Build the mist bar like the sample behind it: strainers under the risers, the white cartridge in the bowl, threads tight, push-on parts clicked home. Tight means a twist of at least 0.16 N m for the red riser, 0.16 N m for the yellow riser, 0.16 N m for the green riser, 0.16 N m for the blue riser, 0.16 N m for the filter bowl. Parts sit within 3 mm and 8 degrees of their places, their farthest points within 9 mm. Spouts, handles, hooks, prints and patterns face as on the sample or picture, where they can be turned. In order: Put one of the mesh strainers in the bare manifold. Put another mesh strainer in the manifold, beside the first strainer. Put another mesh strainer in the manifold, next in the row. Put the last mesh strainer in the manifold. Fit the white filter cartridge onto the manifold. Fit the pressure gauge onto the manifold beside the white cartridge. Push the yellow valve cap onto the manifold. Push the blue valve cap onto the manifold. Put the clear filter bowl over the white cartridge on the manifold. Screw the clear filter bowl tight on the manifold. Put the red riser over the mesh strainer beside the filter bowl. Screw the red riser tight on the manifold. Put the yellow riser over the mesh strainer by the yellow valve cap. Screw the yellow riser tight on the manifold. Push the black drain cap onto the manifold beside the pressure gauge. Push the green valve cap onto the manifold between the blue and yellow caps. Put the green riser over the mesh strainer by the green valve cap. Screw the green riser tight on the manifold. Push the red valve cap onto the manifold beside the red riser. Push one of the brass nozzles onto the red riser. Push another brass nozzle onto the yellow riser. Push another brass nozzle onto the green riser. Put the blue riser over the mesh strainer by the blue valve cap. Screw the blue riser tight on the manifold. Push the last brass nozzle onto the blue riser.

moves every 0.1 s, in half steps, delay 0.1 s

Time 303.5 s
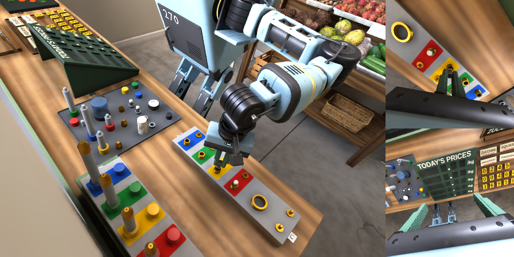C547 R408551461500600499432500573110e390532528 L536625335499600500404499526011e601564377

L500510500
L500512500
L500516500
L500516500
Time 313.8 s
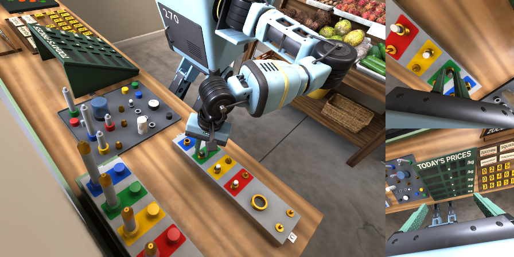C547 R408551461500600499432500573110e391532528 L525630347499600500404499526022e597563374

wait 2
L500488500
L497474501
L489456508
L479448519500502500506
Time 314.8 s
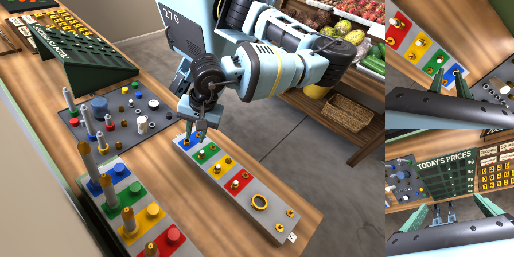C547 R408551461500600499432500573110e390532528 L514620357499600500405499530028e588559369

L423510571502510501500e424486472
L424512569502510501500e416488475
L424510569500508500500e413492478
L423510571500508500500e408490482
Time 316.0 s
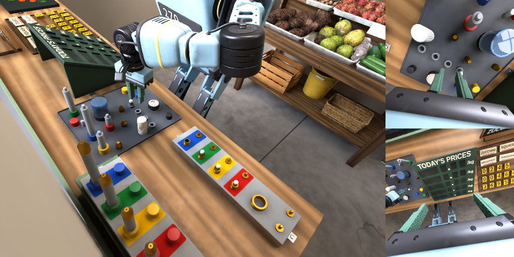C547 R408552461500600500432500573110e391532528 L465628401500600500412500548028e530557365

L484514514
L495512504
L501508498
L501506498
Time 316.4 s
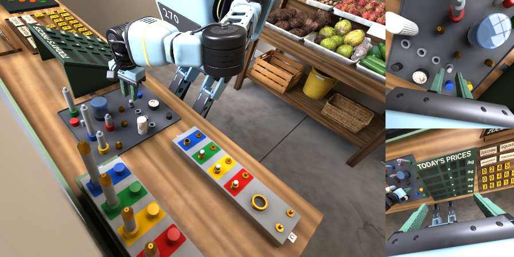C547 R408551461500600499432500573110e391532528 L462630404500600500413500549028e527558366

hold
L500502500
hold
hold
L500516500
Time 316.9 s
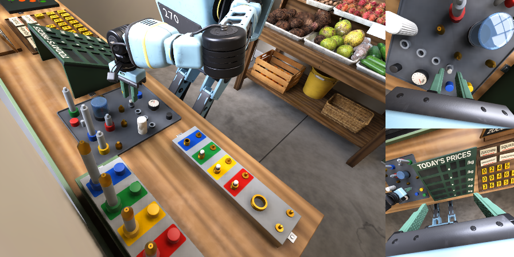C547 R408551461500600499432500573110e391532528 L462631403500600500413500549028e527558366

L500530500e496510500
L500526500
L500512500
L500504500
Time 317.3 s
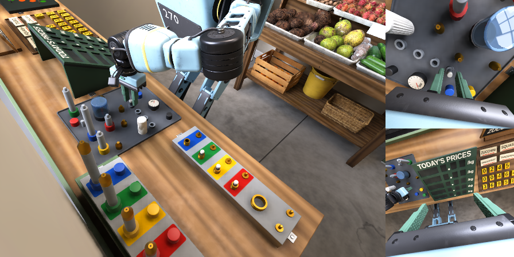C547 R408552461500600500432500573110e390532528 L462636403500600500413500549028e527560366

hold
hold
L500500500500500500482
hold
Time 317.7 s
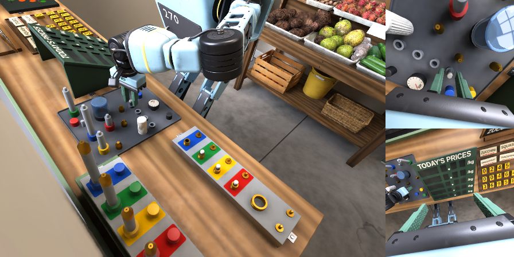C547 R408551461500600499432500573110e391532528 L462636403500600500413500549028e527560366

hold
L500500500500500500497
hold
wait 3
L500488500
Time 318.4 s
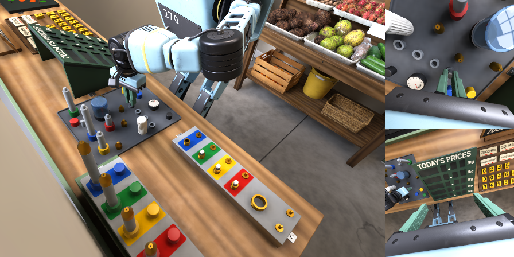C547 R408551461500600499432500573110e391532528 L462636403500600500413500549011e527560366

L504472497
L520458483
L541454465
L560460448
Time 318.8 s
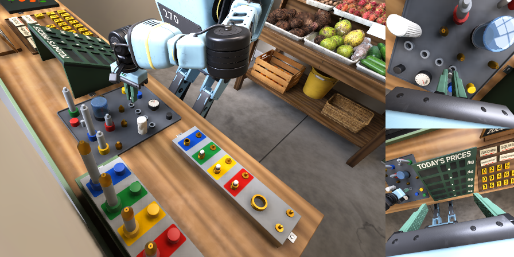C547 R408551461500600499432500573110e390532528 L466628400500600500413500549011e533557364

L573470436e600482484
L579480430e607488489
L579484430e608500495
L580490431e605504502
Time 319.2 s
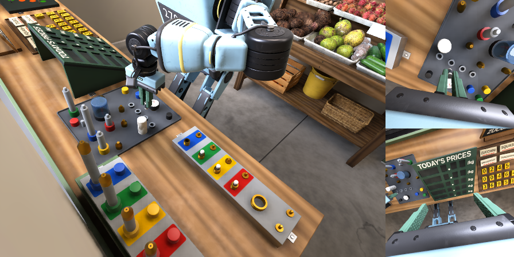C547 R408551461500600499432500573110e391532528 L481624387499600500413499549011e550554362

L581490429
L581492429
L581494429
L579496430
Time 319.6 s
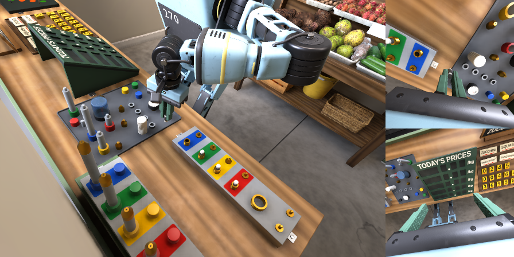C547 R408551461500600499432500573110e390532528 L500621370499600500413499549011e577557365

L576498435
L560504450
L538508465
L517510484
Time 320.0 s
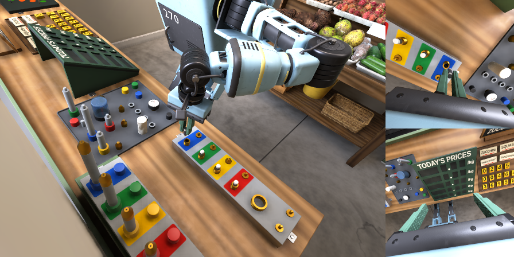C547 R408551461500600499432500573110e391532528 L513622359499600500413499549011e590560370

L505510496
L500508500
L498506499
hold
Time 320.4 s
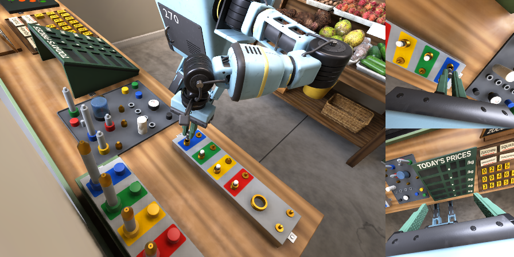C547 R408551461500600499432500573110e390532528 L514624359499600500413500549011e590561370

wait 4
L499502502
L499506502
L499508502
L500508500
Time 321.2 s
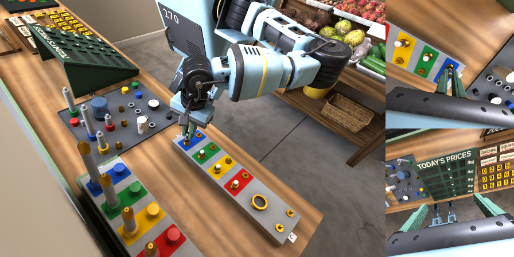C547 R408551461500600499432500573110e391532528 L514624359499600500413500549011e590561370

L500508500
L500512500
L500516500
L500518500
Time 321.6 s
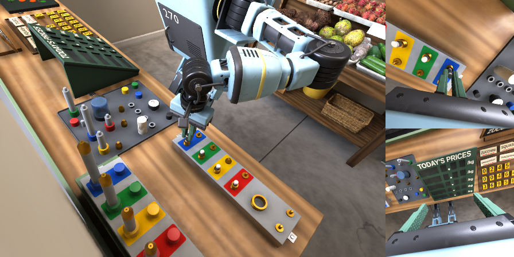C547 R408551461500600499432500573110e391532528 L514627359499600500413500549011e589561370

L500514500
L500510500
hold
L500502500
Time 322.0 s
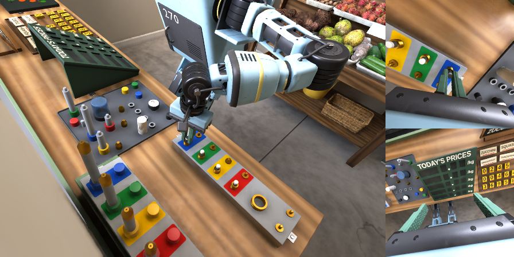C547 R408551461500600499432500573110e391532528 L514630359499600500413500549011e589562370

hold
hold
L500500500500500500511
hold
hold
